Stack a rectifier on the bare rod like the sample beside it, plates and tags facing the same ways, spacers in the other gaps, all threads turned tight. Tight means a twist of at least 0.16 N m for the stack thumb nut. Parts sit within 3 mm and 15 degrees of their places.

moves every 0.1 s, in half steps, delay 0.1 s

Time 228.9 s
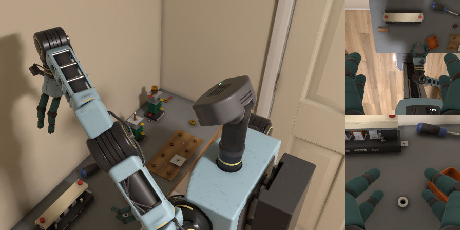C541 R467819495427550547554500584060t519461631i519538631m481538631r481462631e571803510 L431705482500600500551500586112t519566631i519434631m481434631r481566631e472683427

hold
R504514499t500506500i500494500m500494500r500506500
R506530498t500512500i500488500m500488500r500512500
R506540498t500512500i500488500m500488500r500512500
R503540498t500511500i500488500m500488500r500512500
R503526501t500504499i500493499m500493499r500507499
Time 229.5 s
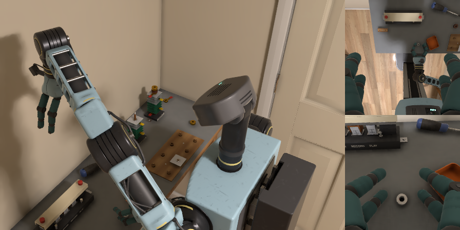C541 R467824495427550547554500584042t519472631i519529631m481529631r481471631e572803510 L431705482500600500551500586112t519566631i519434631m481434631r481566631e472683427

Rt500504500i500495500m500496500r500504500
R503502501t500505499i500492498m500492498r500508498
Rt500512497i500483495m500483495r500517495
Rt500516494i500476490m500475490r500524490
Rt500496502i500505502m500505502r500495502
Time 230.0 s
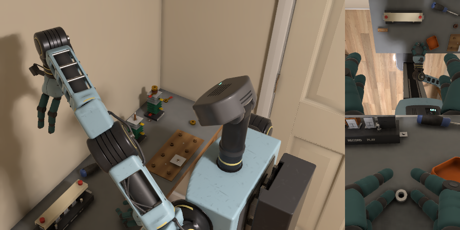C541 R468827495427550547554500584018t519482630i519516630m481517630r481483629e573803510 L431705482500600500551500586112t519566631i519434631m481434631r481566631e472683427

Rt500491503i500513504m500508502r500492502
R502500499m500509503r500491503
Rt500503501i500499502m500503502r500497502
Rt500504501i500497501m500501501r500499501
Rt500505500i500496500
